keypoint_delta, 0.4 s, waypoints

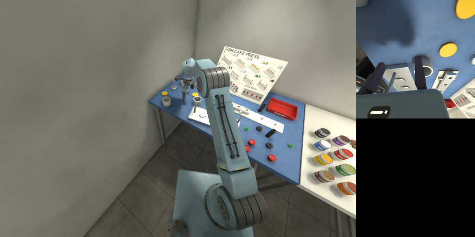R 67 559 663, 0 100 -1, 38 1 92, 67. Camera 637, 0 79 61, 100 0 0

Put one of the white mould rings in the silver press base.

R555496505524500496475498508
